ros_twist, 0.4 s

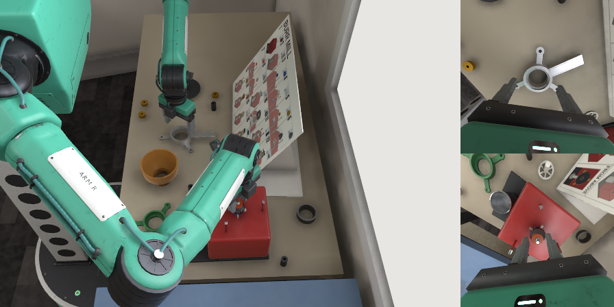R 499 -221 917, 0 -1 -100, 70 71 0, 35. L 326 145 804, -1 -1 -100, 81 -58 0, 86. Base. Camera 457 -802 1887, 2 61 -79, 100 -3 0

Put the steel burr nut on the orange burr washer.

right_twist: {linear: {x: -0.013, y: -0.003, z: 0.064}, angular: {x: 0.00, y: 0.00, z: 0.00}}
right_gripper: {position: 0.035}
left_twist: {linear: {x: 0.000, y: 0.000, z: 0.000}, angular: {x: 0.00, y: 0.00, z: 0.00}}
left_gripper: {position: 0.086}
cmd_vel: {linear: {x: 0.000, y: 0.000}, angular: {z: 0.000}}
